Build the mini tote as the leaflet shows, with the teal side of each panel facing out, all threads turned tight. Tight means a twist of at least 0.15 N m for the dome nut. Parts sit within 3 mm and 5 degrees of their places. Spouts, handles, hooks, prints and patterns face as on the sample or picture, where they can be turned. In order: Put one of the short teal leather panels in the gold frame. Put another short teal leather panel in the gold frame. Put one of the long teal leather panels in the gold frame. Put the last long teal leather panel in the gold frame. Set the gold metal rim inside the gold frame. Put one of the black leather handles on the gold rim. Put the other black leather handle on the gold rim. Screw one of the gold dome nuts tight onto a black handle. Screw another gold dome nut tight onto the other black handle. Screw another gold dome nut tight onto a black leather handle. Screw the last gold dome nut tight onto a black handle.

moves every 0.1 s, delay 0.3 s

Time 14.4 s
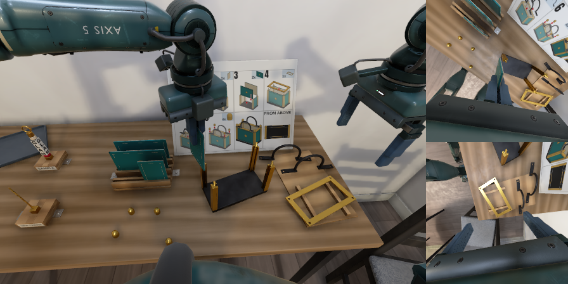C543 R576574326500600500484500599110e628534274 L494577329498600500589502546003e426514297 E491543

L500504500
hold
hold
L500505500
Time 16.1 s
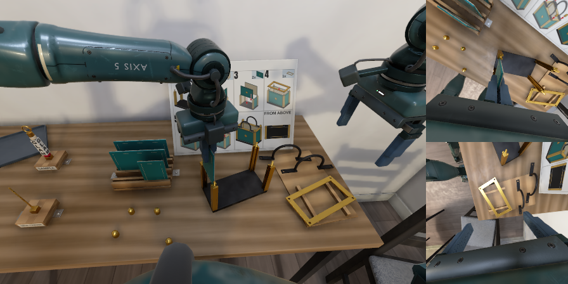C543 R577574326500600500484500599110e628534274 L498589328499600500592501539003e430521300 E491543

L500532500
L500532500
L500526500e504510502
L500518500
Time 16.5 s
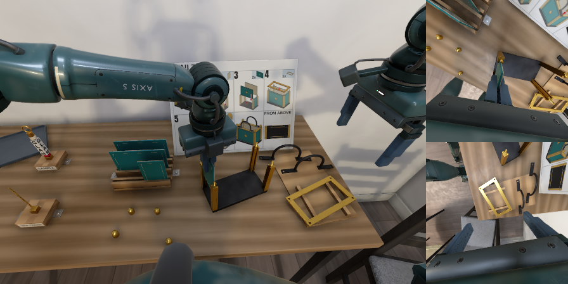C543 R577574326500600500484500599110e628534274 L498600329499600500592501539003e431526301 E491543

L500512500
L500510500
L500506500
L500502500500501500514
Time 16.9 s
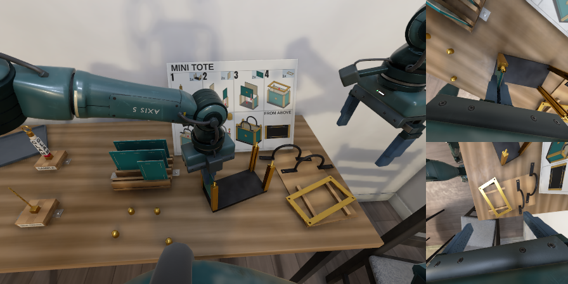C543 R577574326500600500484500599110e628534274 L498611328499600501592501539003e433531302 E491543

hold
hold
hold
hold
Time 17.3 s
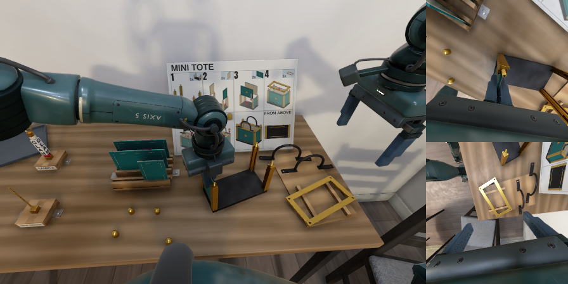C543 R577574326500600500484500599110e628534274 L498614328499600500592501538008e433533302 E491543

hold
R489502501500500500460 L500490500
R476504503500501500460 L500478500
R462505505500501500460 L500466499
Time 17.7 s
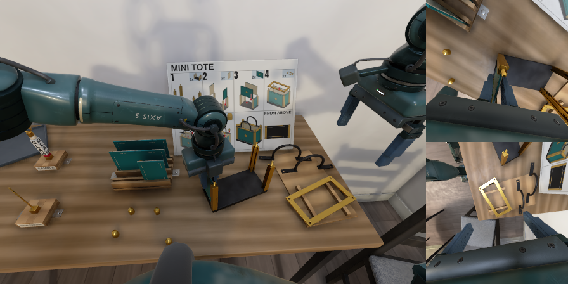C543 R577574326500600500484500599110e628534274 L498614329499600500593501538017e433533302 E491543

R452506506500501500460 L497459496
R447508507500501500460 L489463485
R447508507500501500460e469489538 L480471472
R446508506501501500460 L475477465
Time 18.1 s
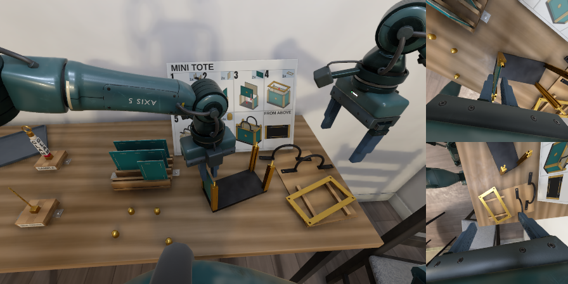C543 R564576328500600500485500599087e624533281 L498603328499600501592501538017e432529302 E491543

R446508506501502501461 L474480463
R447508507 L473482463
R447508508500501501500 L473482463e469484480
R446508507500501500500 L474483464499500499500e470485478
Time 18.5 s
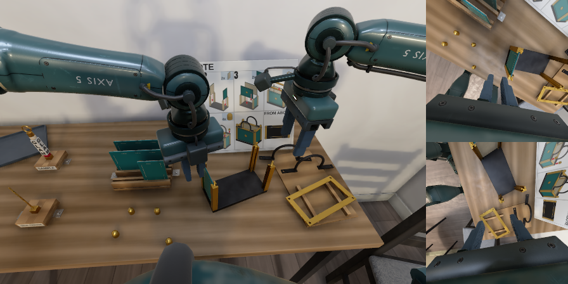C543 R541579330500600500487500599051e611529298 L490590316499600501592501538017e421519297 E491543

R446508506 L476485467
R446508507501502500500 L481488474
R446508507 L487492482
R447508507501501501500e450500512 L494496491
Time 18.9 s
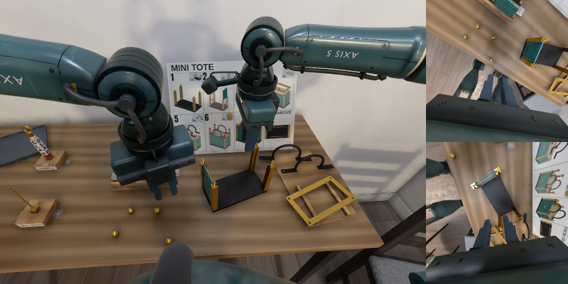C543 R518583333500600499489501599026e592528312 L478583300500600500592500538017e407513288 E491543

R447508507501501501500
R447508507
R447508507500501501500
R448507507500502501500 L500500500
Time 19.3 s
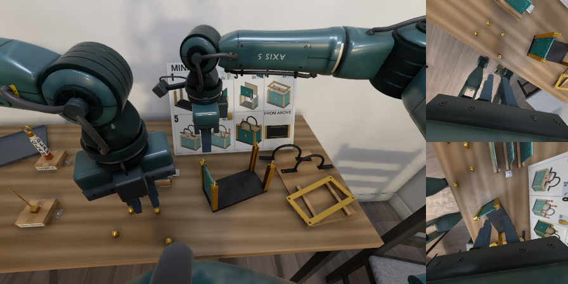C543 R494586336500600499491501600026e570529319 L474580294500600500592500538017e400511283 E491543

R450508507
R459512505501501500500
R470517504
R484519504
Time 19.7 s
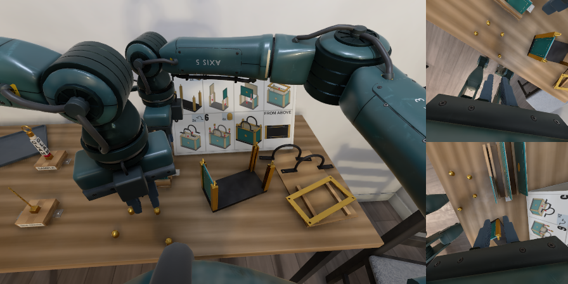C543 R471590339499600498494502600026e546531320 L474580294500600500592500538017e400511283 E491543

R494518502
R499511501
R500504501
hold
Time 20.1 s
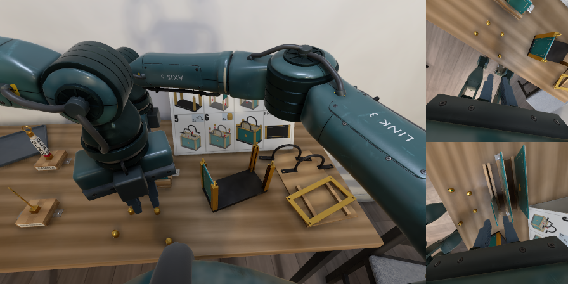C543 R460597340500600499495501600026e531536317 L474579294500600500592500538017e400511283 E491543

hold
R500510500
R499519499
R499525498
R499526499
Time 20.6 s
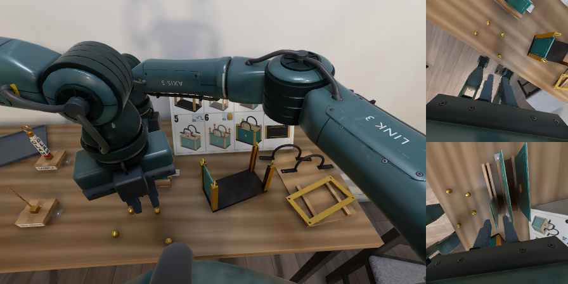C543 R460599341499600499494501600026e530537317 L474580294500600500592500538017e400511283 E491543

R500524499
R500520499500500501500
R500512499
hold
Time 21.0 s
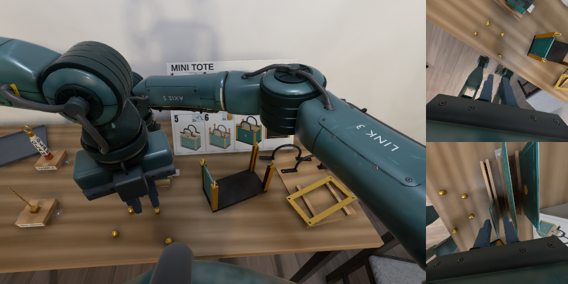C543 R459609340499600499495501600026e529543316 L474580294500600500592500538017e400511283 E491543

hold
R500500500500500500474
hold
hold
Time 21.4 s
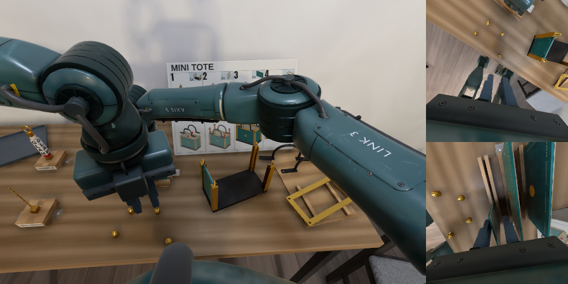C543 R459614340499600499495501600026e529546316 L474579294500600500592500538017e400511283 E491543

hold
hold
hold
hold
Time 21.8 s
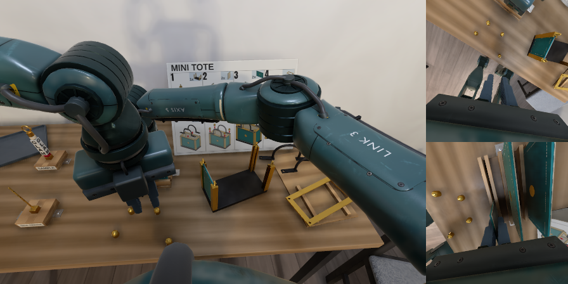C543 R459614340498600499495501600004e529546316 L474580294500600500592500538017e400511283 E491543

hold
R500489500
R500477500
R500463500
R500455500
R504451500499497500500
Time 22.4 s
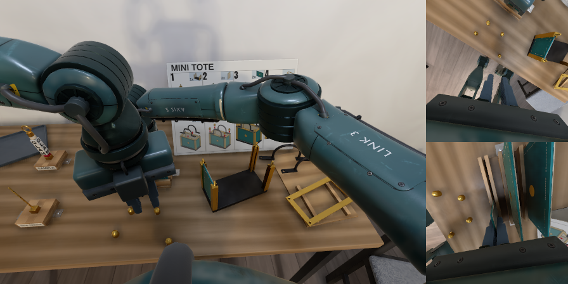C543 R459613340499600499495501600003e530545316 L474580294500600500592500538017e400511283 E491543

R510452499499492500500
R524459501500483500500
R537469502500474499500
R545482502500468499500
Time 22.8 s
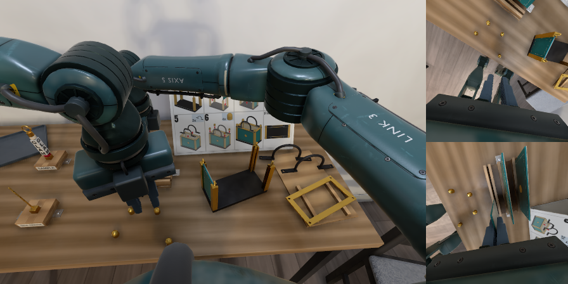C543 R460592340498600499491501600003e533533317 L474580294500600500592500538017e400511283 E491543

R549491502499464500500
R552495502499463500500
R553496502499463499500
R553496502500462499500
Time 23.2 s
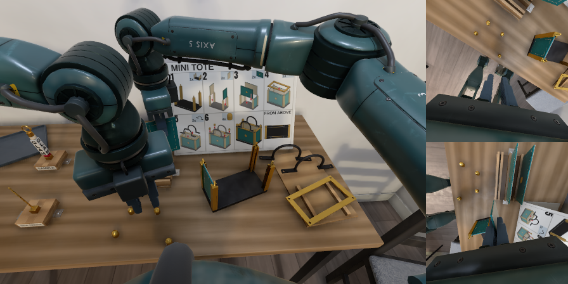C543 R474581340499600500458500591003e546528320 L474580294500600500592500538017e400511283 E491543

R551497503500462499500
R552497503500462499500
R552496502499462499500
R551495502499463500500e542499484
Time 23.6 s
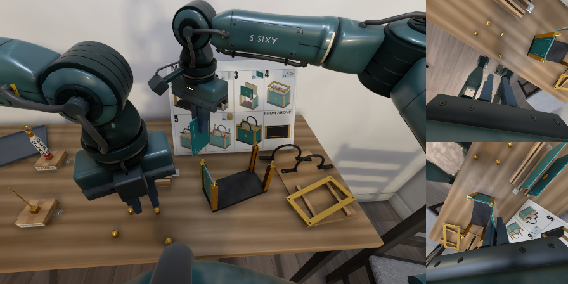C543 R497578341498600499416499555003e569529319 L474580294500600500592500538017e400511283 E491543

R550496502500463500500e540501482
R544500502500468500500e534505483
R535506502500474499500
R521512502500484499500
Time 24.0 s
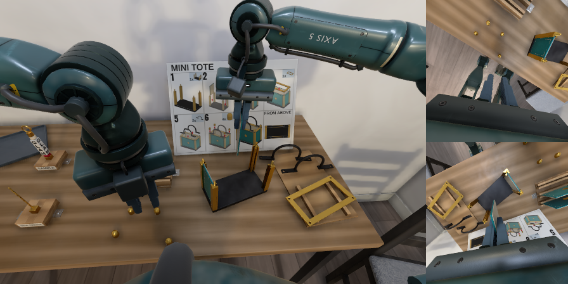C543 R519577342499600499400499501003e588530314 L474579294500600500592500538017e400511283 E491543

R509515501500493499500
R503511500
R501504500500499500500
hold
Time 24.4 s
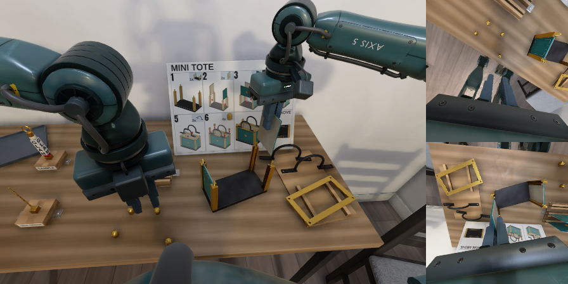C543 R535579343499600499407499464003e600532308 L474580294500600500592500538017e400511283 E491543

hold
R499505500
R499510500500501500500
R499512500
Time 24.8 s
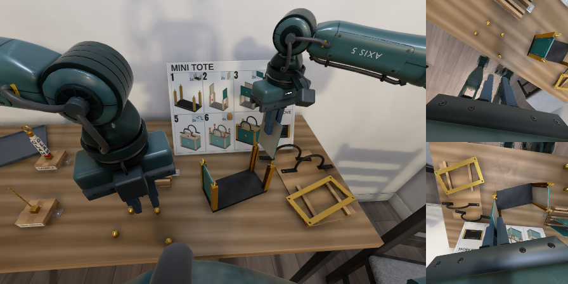C543 R535582343499600499408499461003e601534307 L474580294500600500592500538017e400511283 E491543

R499511500
R500510500
R500507500
R500504500
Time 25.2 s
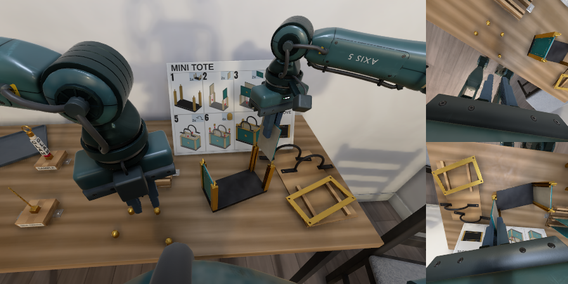C543 R535585343499600499407499462003e601535308 L474580294500600500592500538017e400511283 E491543

hold
hold
hold
R500510500
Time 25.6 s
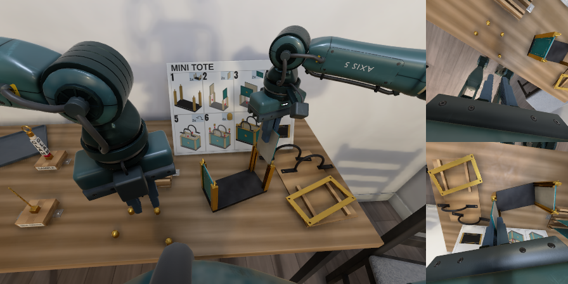C543 R535588343499600499407499462003e601536308 L474580294500600500592500538017e400511283 E491543

R500520500
R500528500
R500531500
R500532500
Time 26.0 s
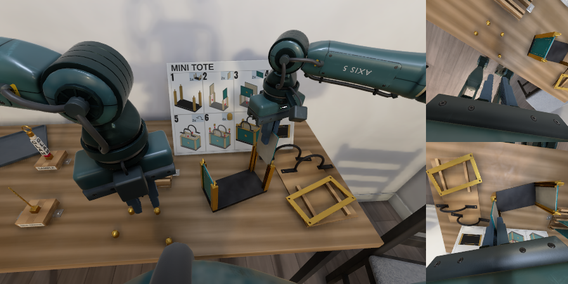C543 R535591343499600499407499462003e601537308 L474580294500600500592500538017e400511283 E491543

R500531500
R500525500
R500518500
R500513500
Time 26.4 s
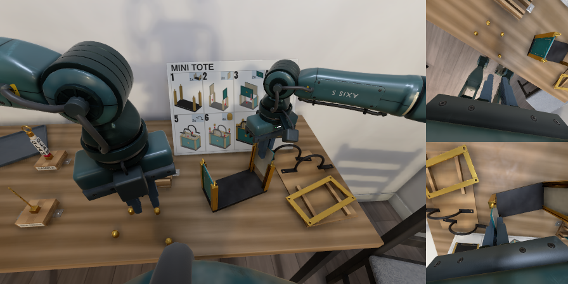C543 R535604343499600499407499462003e601543308 L474580294500600500592500538017e400511283 E491543

R500511500
hold
R500501500500500500514
R500500500
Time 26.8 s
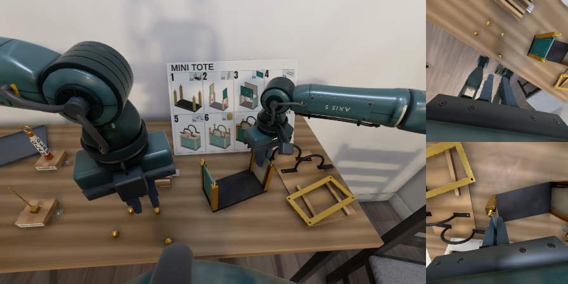C543 R535612343499600499407499463003e600547308 L474580294500600500592500538017e400511283 E491543

hold
hold
hold
hold
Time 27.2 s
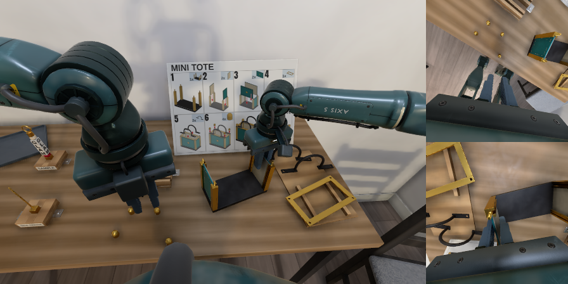C543 R535613343499600499407499463016e600547308 L474580294500600500592500538017e400511283 E491543

hold
R500489500e501492500 L496502509500494500509
R501476500e503487499 L491504520500488500500
R503462501e505482498 L486506531500481500500
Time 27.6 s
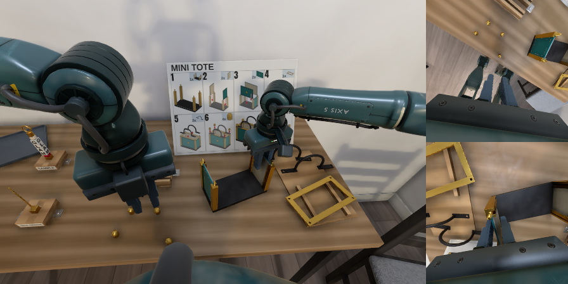C543 R535613343499600499407499463017e600547308 L474580294500600500592500538017e400511283 E491543

R508455502500502500500 L482508539500476500500
R524460504500506500500 L481509543500473500500
R539470507500509500500 L480509545500472500500e499505503
R547476508500510500500 L480509545500472501500e503504505
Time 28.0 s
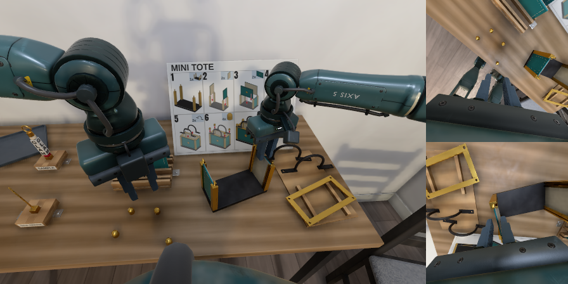C543 R537598344499600500407499463017e602540307 L468582306500600500579500561026e398513282 E491543

R548478508500510499500 L480510546501472501500e504506506
R547479508500510499500 L480510545501472500500e506508508
R543480508500510499500 L480509544500473500500e509508510
R534485506500508499500 L480509544500473500500e511509511
